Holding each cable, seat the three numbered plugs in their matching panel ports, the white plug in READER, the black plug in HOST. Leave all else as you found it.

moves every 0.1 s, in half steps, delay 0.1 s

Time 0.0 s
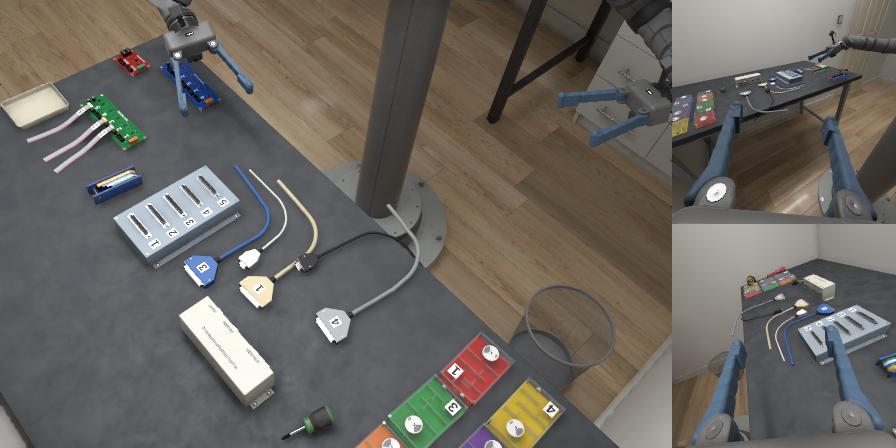C555 R458729483546532417411509455124e442716619 L632714471404519479483522596124e701718567

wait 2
L495496495499500504500
L490492488497498510500e493508495
L481484477493496517500e489516492
L475478466492492525500e484522487
L468470455491490533500e476530482
L464464444490486539500e469536477
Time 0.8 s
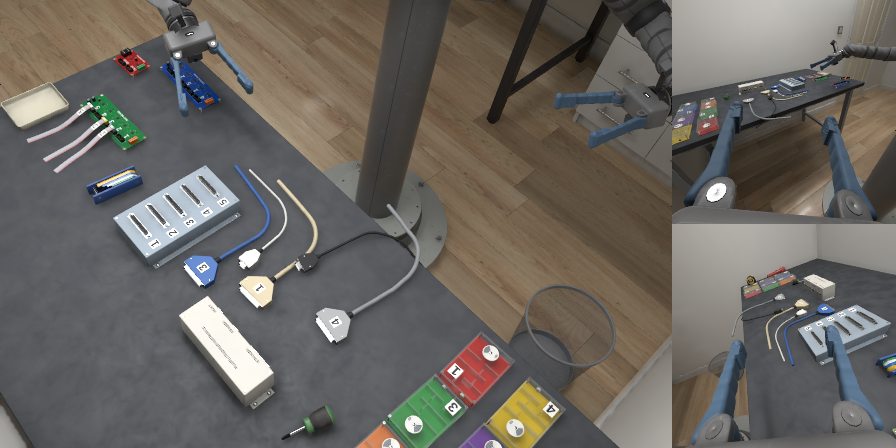C555 R458729483546532417411509455124e442716619 L630712468403510477480523595124e700720565

L462458432489482545500e462542472
L459456419492478551500e454546467
L457458407496474554500e447550460
L453464394504470557500e440550453
L449474381512468556500e433550446
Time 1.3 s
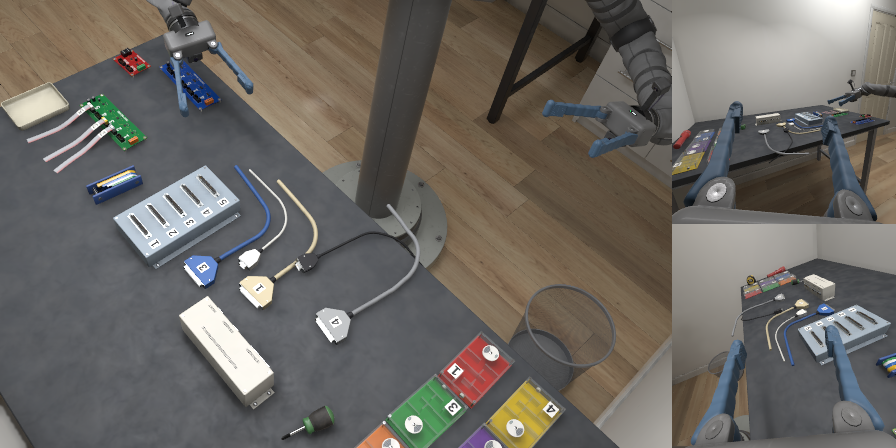C555 R458729483546532417411509455124e442716619 L622704454409478466461520590124e692728558

L440490372520468556500e427548437
L425510368529468551500e421544430
L405532365540472544500e416538425
L378552369548476533500e411532418
L346570378555484522500e408522412
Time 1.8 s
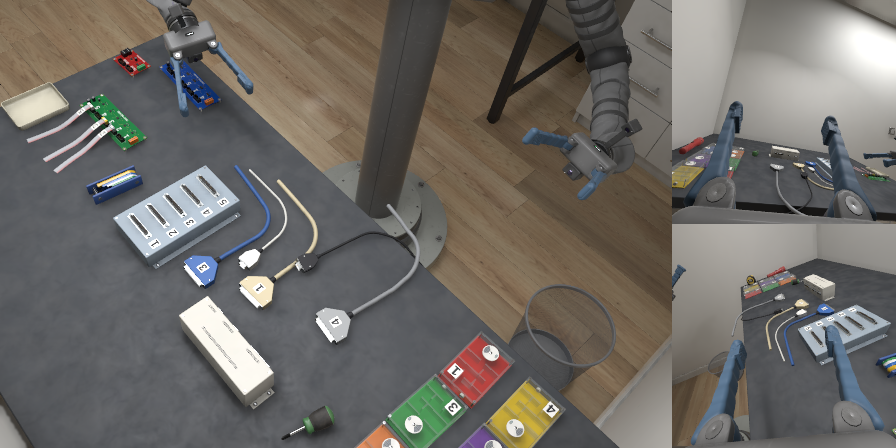C555 R458729483546532417411509455124e442716619 L608702427432453444441489580124e677737544

L313584395559492509500e407510405
L287590420562502493500e408496399
L273590446558510478500
L275582475552516463500e421468395
L290574499544520452500e430456397
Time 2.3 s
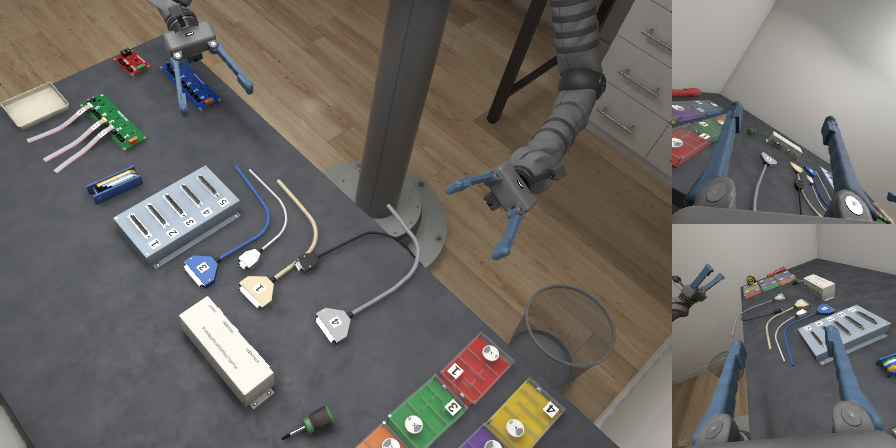C555 R458729483546532417411509455124e442716619 L571718406438475426439456566124e658739524

L307568522535526442500e438444400
L327560537528530435500e444436403
L360554546520532434500e451430410
L387548552514532433500e458428417
L415546554509532437500e462428426
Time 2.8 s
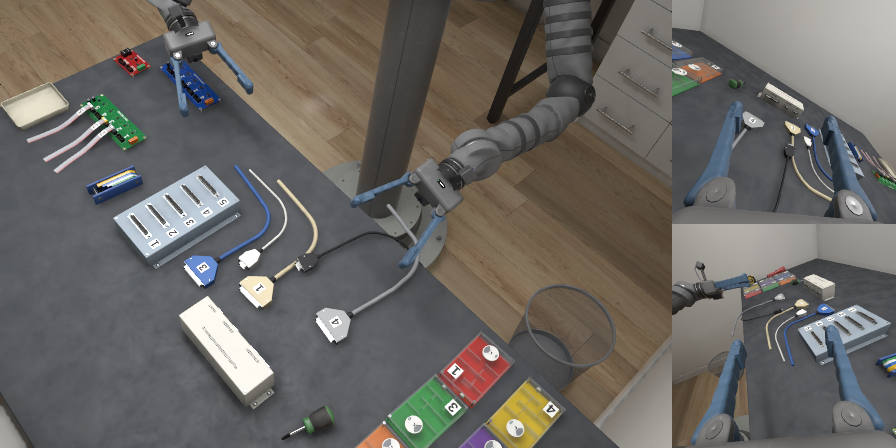C555 R458729483546532417411509455124e442716619 L532731409426518436434464566124e644730505

L436540551505530440500
L457536546504528444500
L470530542501526450500
L480526538500522458500
L490522529499518464500
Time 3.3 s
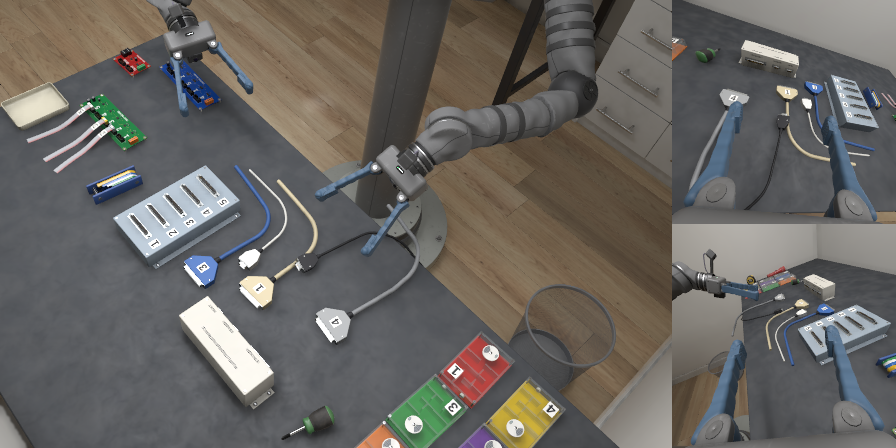C555 R458729483546532417411509455124e442716619 L519740419429551452439489579124e637716491

L497516522500514472500
L500510514501510482500
L501506508501506490500
hold
hold
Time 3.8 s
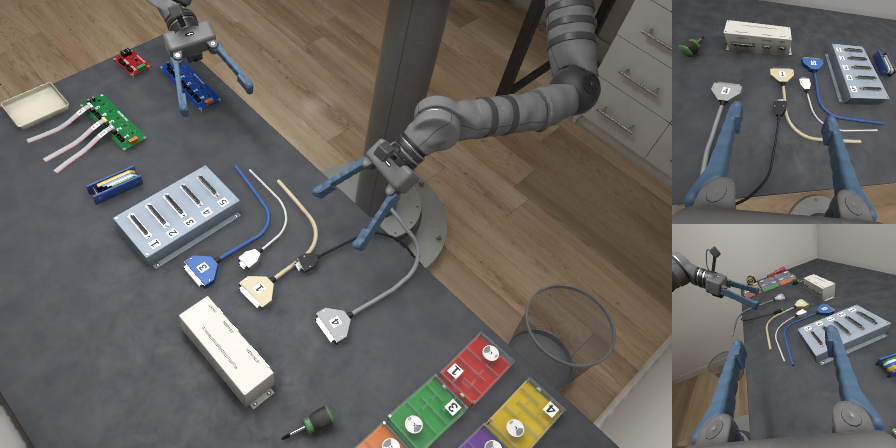C555 R458729483546532417411509455124e442716619 L517743423435564458446500584124e635710487

hold
L496512499500500500460
L494524497500502500460
L495536495500502500460
L495538493
